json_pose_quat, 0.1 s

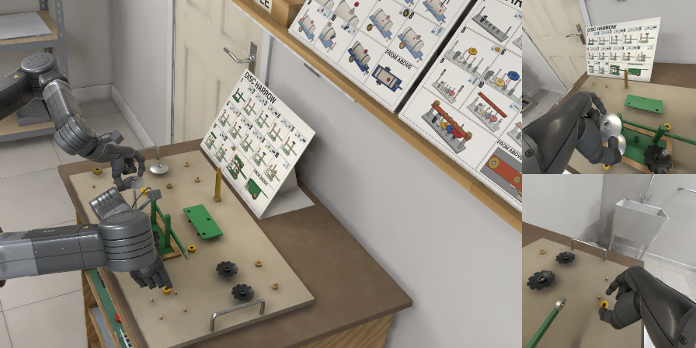R 473 -200 62, 43 0 -90, 0 -100 0, 14, tips 15 26 124, 15 67 125, 6 43 74, -10 40 66, -21 39 59. L 485 50 171, 28 -32 -90, -76 -65 0, 30, tips 16 -17 107, 16 -78 108, 6 -45 63, -10 -43 56, -22 -42 51. Base. Camera 64 -1255 1157, 43 70 -56, 88 -46 9
{"right": {"position": [0.473, -0.200, 0.062], "rotation": [0.002, 0.975, 0.000, 0.220], "gripper": 0.014, "thumb": [0.015, 0.026, 0.124], "index": [0.015, 0.067, 0.125], "middle": [0.006, 0.043, 0.074], "ring": [-0.010, 0.040, 0.066], "little": [-0.021, 0.039, 0.059]}, "left": {"position": [0.485, 0.050, 0.171], "rotation": [0.090, 0.886, -0.409, 0.199], "gripper": 0.030, "thumb": [0.016, -0.017, 0.107], "index": [0.016, -0.078, 0.108], "middle": [0.006, -0.045, 0.063], "ring": [-0.010, -0.043, 0.056], "little": [-0.022, -0.042, 0.051]}, "base": [0.000, 0.000, 0.000]}

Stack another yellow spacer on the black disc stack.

{"right": {"position": [0.473, -0.200, 0.060], "rotation": [0.002, 0.975, 0.001, 0.220], "gripper": 0.017, "thumb": [0.015, 0.024, 0.124], "index": [0.015, 0.069, 0.126]}, "left": {"position": [0.483, 0.048, 0.163], "rotation": [0.091, 0.886, -0.409, 0.198], "gripper": 0.014, "thumb": [0.016, -0.023, 0.106], "index": [0.017, -0.071, 0.105], "middle": [0.006, -0.044, 0.063], "ring": [-0.010, -0.044, 0.055], "little": [-0.021, -0.042, 0.051]}}
